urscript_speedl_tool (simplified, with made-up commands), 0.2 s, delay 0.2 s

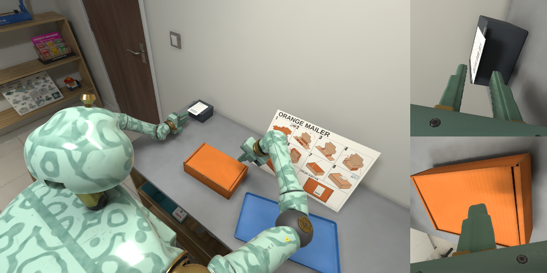R 174 689 549, -41 86 29, 70 51 -50, 0. L -93 757 917, 63 9 77, -5 100 -8, 30. Base. Camera 1657, 2 71 70, 100 -2 0

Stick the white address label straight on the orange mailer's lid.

right: speedl(in_tool([0.000, 0.000, 0.000, 0.00, 0.00, 0.00]), a=5)
right: rq_move(255)
left: speedl(in_tool([0.000, 0.000, 0.000, 0.00, 0.00, 0.00]), a=5)
left: rq_move(186)
set_base([0.000, 0.000, 0.00])
